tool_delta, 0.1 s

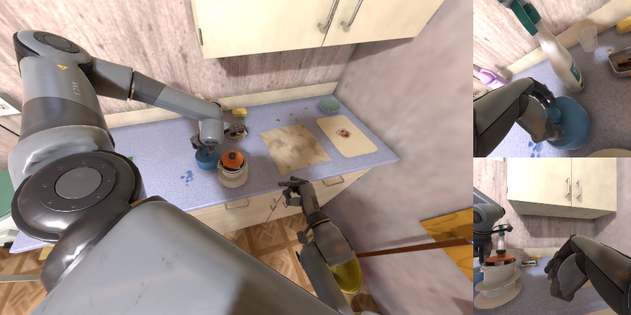R 165 514 252, -55 57 61, 29 -55 78, 0, tips 24 44 81, 24 47 124, 6 44 75, -13 40 67. L -141 562 448, 0 100 -1, 71 -1 -71, 48, tips 17 -14 123, 26 -79 125, 6 -79 124, -13 -40 67. Base. Head 30 54. Camera 643, 0 81 59, 100 0 0

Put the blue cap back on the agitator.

R500500500t500500500i500499500m500499500r500499500 L500500499500500500497t500497500i500503500m500502500r500500500 B500500500
